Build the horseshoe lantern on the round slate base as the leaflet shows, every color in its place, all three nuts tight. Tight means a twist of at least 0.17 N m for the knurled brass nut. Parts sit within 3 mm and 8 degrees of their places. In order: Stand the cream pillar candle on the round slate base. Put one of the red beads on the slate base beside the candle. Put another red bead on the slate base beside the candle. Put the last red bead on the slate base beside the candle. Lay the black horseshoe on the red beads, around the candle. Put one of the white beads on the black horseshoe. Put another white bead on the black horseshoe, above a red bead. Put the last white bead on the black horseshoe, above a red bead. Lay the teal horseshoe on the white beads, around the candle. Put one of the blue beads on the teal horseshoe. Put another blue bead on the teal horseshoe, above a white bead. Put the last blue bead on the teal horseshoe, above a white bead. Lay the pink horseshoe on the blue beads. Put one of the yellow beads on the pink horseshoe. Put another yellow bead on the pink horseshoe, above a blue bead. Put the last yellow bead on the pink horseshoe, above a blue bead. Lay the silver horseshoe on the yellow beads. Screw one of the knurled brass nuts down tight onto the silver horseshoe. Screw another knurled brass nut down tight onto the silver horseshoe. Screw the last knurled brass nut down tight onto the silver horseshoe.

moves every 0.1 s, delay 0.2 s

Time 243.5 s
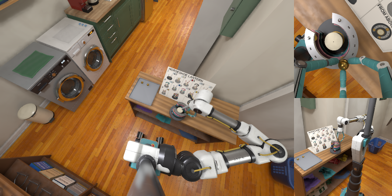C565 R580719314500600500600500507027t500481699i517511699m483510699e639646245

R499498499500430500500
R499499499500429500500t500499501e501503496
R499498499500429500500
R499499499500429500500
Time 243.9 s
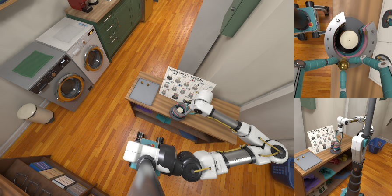C565 R580718314500600500562500578030t500479699i519511699m481510699e640646244

R499499499500429500500e501501495
R499499500500429500500
R499499500500429500500
R499499499500430500500
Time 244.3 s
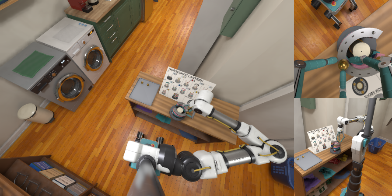C565 R580719314500600500481500598031t500478700i519511699m481511699e640647244

R499499500500430500500
R499498500500430500500e501500496
R499499500500429500500
R498499500501429500500
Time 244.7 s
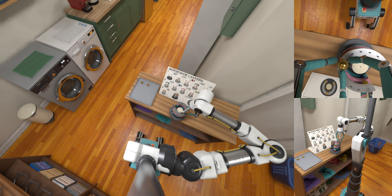C565 R580719314499600500414500550031t500478700i519511699m481511699e640648245

R498499499501429500500
R499499499501429500500e500502497
R499498500500429499500
R498498500500429499500
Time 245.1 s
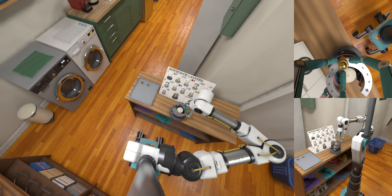C565 R580719314499600500405499467031t500478700i519511699m481511699e640648245

R498499500500430500500
R498499499500430500500e500502497
R498499499500430500500
R498499499501429500500
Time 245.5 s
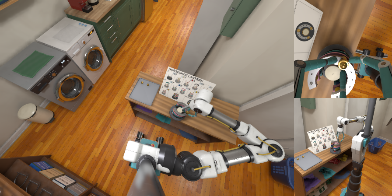C565 R580719314500600500462499407031t500478700i519511699m481511699e640649245

R498499499500429500500e500501497
R498499499500429500500
R498499499500442500500
R498499499500465500500
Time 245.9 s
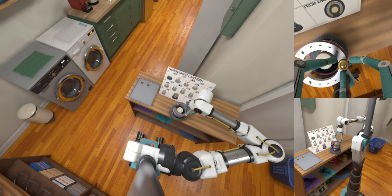C565 R580719314500600500546500411031t500478700i519511699m481511699e640649246

hold
hold
hold
hold
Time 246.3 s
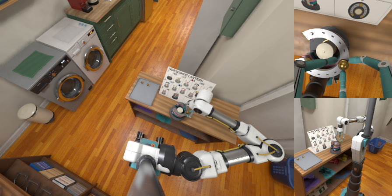C565 R580719314500600500570500429031t500478700i519511699m481511699e640649245

Rt500506500i496497500m504498500
hold
Ri496497500m504498500
Rt500504499i496498499m504498499
R499499500500512500500t500508497i491495497m508495497
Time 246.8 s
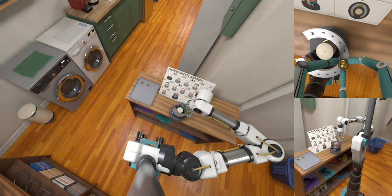C565 R580719314500600500570500429022t500483700i516509700m485509699e640649245

R499499500500534500500t500508497i491494497m509495497
R499498499500554500500i492495497e500498495
R500498499500565500500i491495497
R500498499500568500500t500507498i490495497m508494497
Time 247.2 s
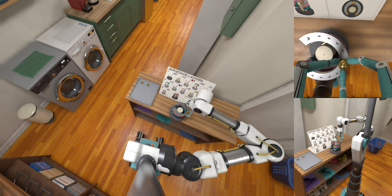C565 R580719314500600500544500410019t500485699i515508699m486508699e640649245

R500498499500569499500
R499498499500569499500e501497495
R499498499500569499500
R499498499500569500500
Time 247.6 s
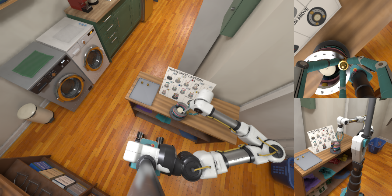C565 R580719314500600500463500407019t500485699i514508699m486507699e640648245

R499498498500569500500i491495497m508496497
R499498498500570500500
R498498498500569500500e500498496
R498498498500569500500
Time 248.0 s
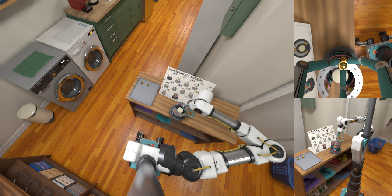C565 R581719314500600500406500465019t500485699i514508699m486508699e640648244

R498498498500569500500
R498498498500569500500
R498498499500569500500
R498498499500569500500e500498497
